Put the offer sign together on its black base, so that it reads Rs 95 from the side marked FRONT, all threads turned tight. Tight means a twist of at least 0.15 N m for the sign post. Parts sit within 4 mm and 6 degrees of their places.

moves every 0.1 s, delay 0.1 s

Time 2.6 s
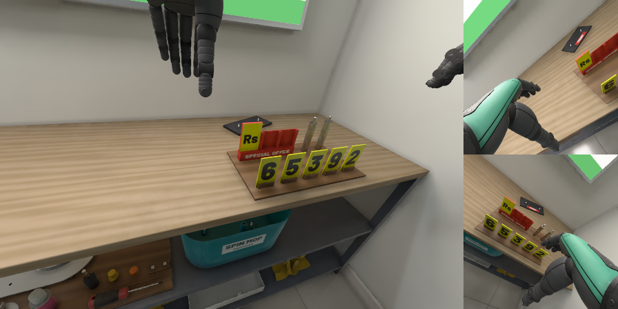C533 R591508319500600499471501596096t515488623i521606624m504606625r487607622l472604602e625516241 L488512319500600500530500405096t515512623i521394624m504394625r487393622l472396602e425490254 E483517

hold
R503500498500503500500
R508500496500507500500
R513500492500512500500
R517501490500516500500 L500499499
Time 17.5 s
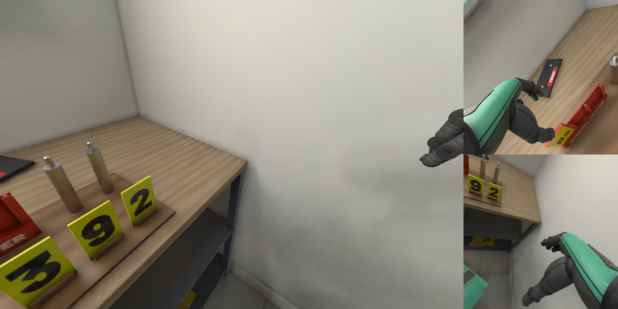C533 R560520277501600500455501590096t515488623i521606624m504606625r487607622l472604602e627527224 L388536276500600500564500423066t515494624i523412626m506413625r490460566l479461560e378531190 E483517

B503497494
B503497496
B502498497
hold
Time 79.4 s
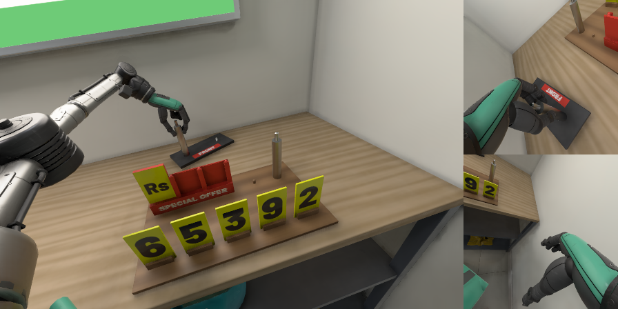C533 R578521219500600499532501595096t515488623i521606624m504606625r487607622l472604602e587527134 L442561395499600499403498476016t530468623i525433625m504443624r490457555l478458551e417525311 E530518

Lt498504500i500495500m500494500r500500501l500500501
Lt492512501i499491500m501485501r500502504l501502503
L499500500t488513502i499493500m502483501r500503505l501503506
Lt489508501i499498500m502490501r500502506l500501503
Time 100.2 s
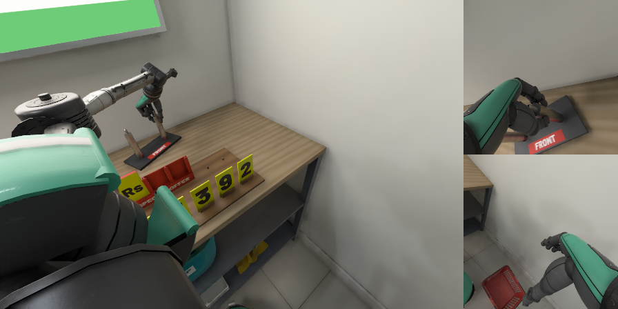C541 R584523209500600499561501579096t515488623i521606624m504606625r487607622l472604602e562523120 L409591421500600500584500446017t514470624i523439625m505437625r490457556l478458551e412537324 E548536

L498501499500548500500
L497501499500549500500
L498501500501550501500
L498501500501549501500e492510488
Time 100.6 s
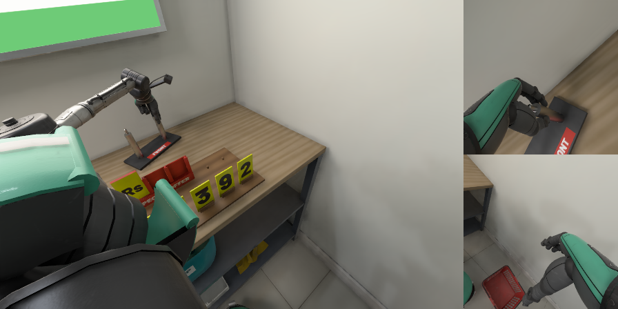C541 R584523209500600499561501579096t515488623i521606624m504606625r487607622l472604602e563523120 L410591421500600498530499405017t515470624i523440625m505437625r490457556l478458551e404542314 E548536

L497500501501548500500
L497501501501547500500
L497501501501545500500
L498502501500543500500
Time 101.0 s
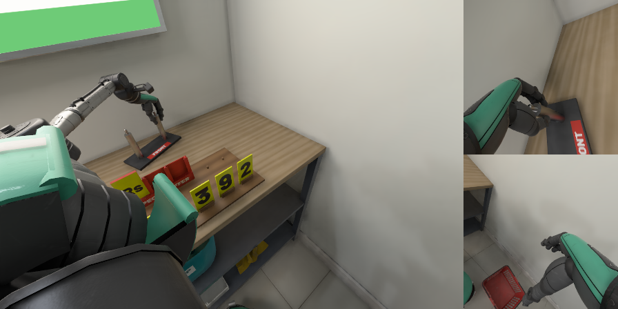C541 R584523209500600499561501579096t515488623i521606624m504606625r487607622l472604602e563523120 L409591421500600498465498406017t516470624i524439625m505438624r490457556l478458551e406543317 E548536

L498501502501533500500
L498500502502517500500
L498500502
L498500502501501500500t498482494m501508497
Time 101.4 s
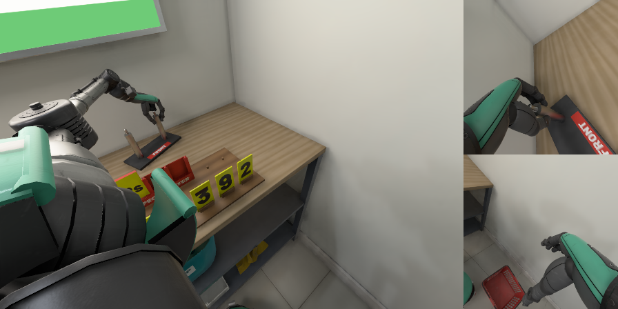C541 R584523209500600499561501579096t515488623i521606624m504606625r487607622l472604602e562523120 L409591421500600499439499421017t517470624i524439625m505438624r490457556l478458551e412539324 E548536

hold
hold
L498501501500499500500t498491498i499505499m499504499
L498501500500497500500t500499500i499500500m499500500
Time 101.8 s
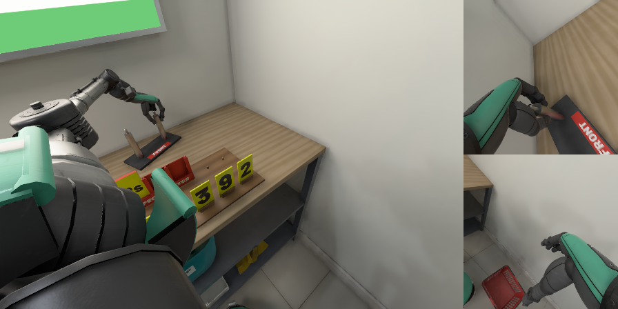C541 R584523209500600499561501579096t515488623i521606624m504606625r487607622l472604602e563523120 L409591421500600499439499421017t517471624i524439625m507438625r490457556l478458551e412539324 E548536

L497502500500490500500t500501500i500499500m499499500
L497502500500481500500t500501500i500498500m500498500e483515482
L498501500500468500500t500502500i500498500
L499499500500459500500t500503500i500499500m500497500
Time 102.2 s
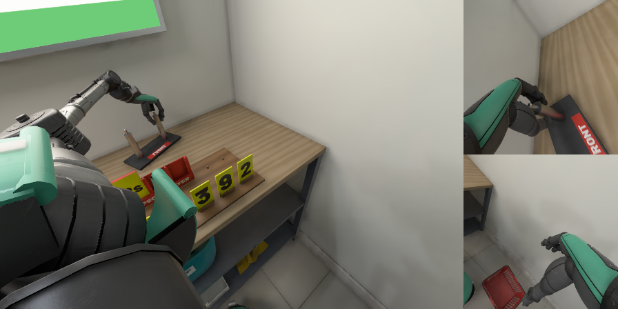C541 R584523209500600499561501579096t515488623i521606624m504606625r487607622l472604602e563523120 L409591420500600499462499407022t517473625i524435626m506436625r490457556l478458551e406543317 E548536

L500498500501454500500t499504500i500494499m500496500r500501504l500501503e487504484
L501499500501453499500i499494499m500496500
L502499501500452499500r500502507l501502506
L501501500499451499500i500499500m500498500l500501504
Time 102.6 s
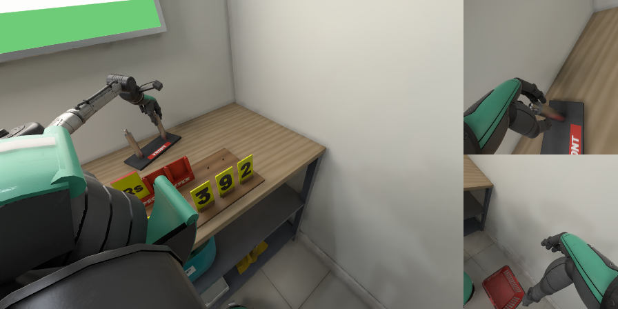C541 R584523209500600499561501579096t515488623i521606624m504606625r487607622l472604602e563523120 L409591420500600499527499404031t516476625i523429625m506431625r490459561l478460554e403543313 E548536

L502500501500450500500t499500500r500499503l500500503
L501501500500450500500r500500502l500500502
L502500500499450500500r500500502
L501501500498450500500r500501502
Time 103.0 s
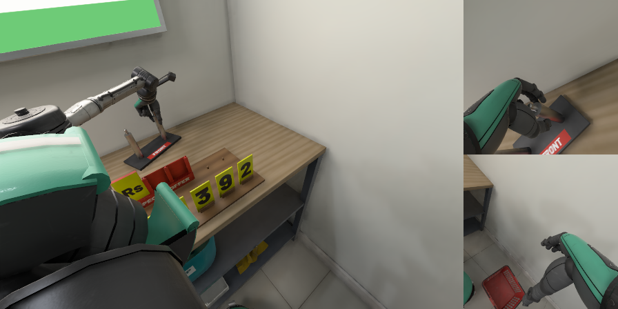C541 R584523209500600499561501579096t515488623i521606624m504606625r487607622l472604602e563523120 L409591421501600501583500444032t515476625i524430625m506430625r490459565l478460558e411538323 E548536

L502500500499454500500l501500501
L501500499499458500500
L501500498499465499500
L502500499499479500500l500501501
